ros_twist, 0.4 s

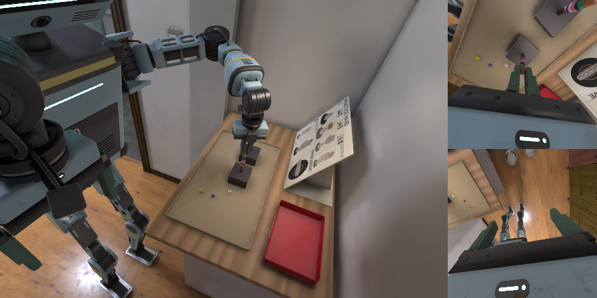R 416 -221 402, 0 0 -100, 0 -100 0, 110. L 486 316 160, 0 0 -100, 83 55 0, 11. Base. Camera 655 -287 710, -29 69 -66, 88 46 9

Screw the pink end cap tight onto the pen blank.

right_twist: {linear: {x: 0.000, y: 0.000, z: 0.000}, angular: {x: 0.00, y: 0.00, z: 0.00}}
right_gripper: {position: 0.110}
left_twist: {linear: {x: 0.000, y: 0.000, z: -0.002}, angular: {x: 0.00, y: 0.00, z: -1.63}}
left_gripper: {position: 0.007}
cmd_vel: {linear: {x: 0.000, y: 0.000}, angular: {z: 0.000}}
